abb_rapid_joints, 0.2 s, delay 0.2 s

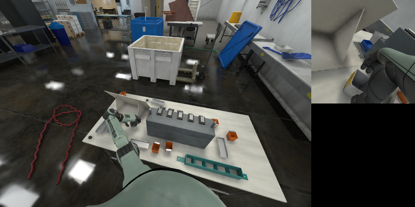R joints -49 37 56 -43 -100 97, 588 360 74, 6 -8 -99, 60 -79 10, 78, tips 19 8 149, 31 104 150, 8 105 150, -13 49 80. Torso joints 660. Base. Head 15 45. Camera 109 21 883, 68 18 -71, 26 -97 0
MoveAbsJ [-49.0,36.7,55.9,-42.7,-100.0,97.1], vmax, fine, tool0;
g_MoveTo 77.6;
Set_thumb [19.3,7.7,148.6];
Set_index [30.9,104.2,149.7];
Set_middle [7.8,104.7,150.0];
Set_ring [-13.4,48.6,79.9];
Set_torso [659.8];
Set_base [0.0,0.0,0.0];
Set_head [14.8,45.1];

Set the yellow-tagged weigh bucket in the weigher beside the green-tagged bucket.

MoveAbsJ [-49.0,36.8,55.0,-42.5,-99.3,97.8], vmax, fine, tool0;
g_MoveTo 69.0;
Set_thumb [19.3,13.7,148.6];
Set_index [30.9,98.2,149.7];
Set_middle [7.8,99.7,150.0];
Set_ring [-13.4,48.3,79.3];
Set_base [0.1,0.0,0.0];
Set_head [14.9,45.1];
